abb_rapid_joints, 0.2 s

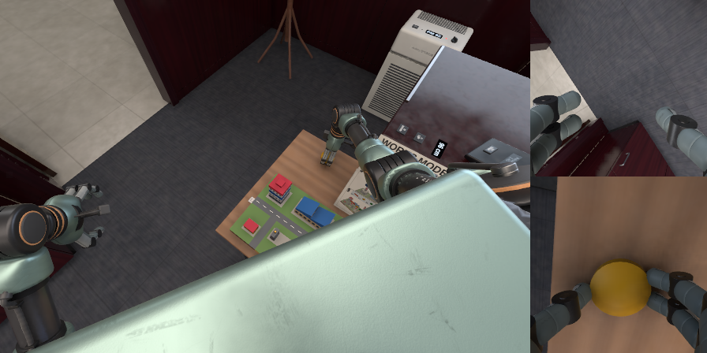R joints 25 23 43 22 -71 -152, 496 -456 17, 0 0 -100, -71 71 0, 46, tips 0 -32 145, 12 32 146, -12 32 146. L joints -6 16 139 14 -105 3, 426 266 305, 46 0 -89, -88 16 -45, 66, tips 0 42 145, 12 -41 147, -12 -41 147. Torso joints 888. Base. Camera 112 -24 830, 43 -18 -89, -38 -92 0
T_ROB_R: MoveAbsJ [24.8,22.5,43.0,21.7,-70.8,-152.2], vmax, fine, tool0;
T_ROB_R: g_MoveTo 46.2;
T_ROB_R: Set_thumb [0.0,-31.6,145.2];
T_ROB_R: Set_index [11.5,31.6,146.3];
T_ROB_R: Set_middle [-11.5,31.9,146.3];
T_ROB_L: MoveAbsJ [-5.8,15.8,139.2,13.5,-104.8,3.0], vmax, fine, tool0;
T_ROB_L: g_MoveTo 65.5;
T_ROB_L: Set_thumb [0.0,41.9,145.2];
T_ROB_L: Set_index [11.5,-40.8,146.6];
T_ROB_L: Set_middle [-11.5,-40.8,146.6];
Set_torso [887.9];
Set_base [0.0,0.0,0.0];

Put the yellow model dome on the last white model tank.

T_ROB_R: MoveAbsJ [23.0,23.0,48.2,22.1,-73.8,-150.6], vmax, fine, tool0;
T_ROB_R: g_MoveTo 31.5;
T_ROB_R: Set_thumb [0.0,-18.5,142.2];
T_ROB_R: Set_index [11.5,20.6,144.3];
T_ROB_R: Set_middle [-11.5,19.9,144.2];
T_ROB_L: MoveAbsJ [-5.9,15.9,139.3,13.6,-104.8,3.1], vmax, fine, tool0;
T_ROB_L: g_MoveTo 66.5;
T_ROB_L: Set_thumb [0.0,42.6,145.2];
T_ROB_L: Set_index [11.5,-41.6,146.6];
T_ROB_L: Set_middle [-11.5,-40.3,146.5];
Set_base [0.1,-0.1,0.0];
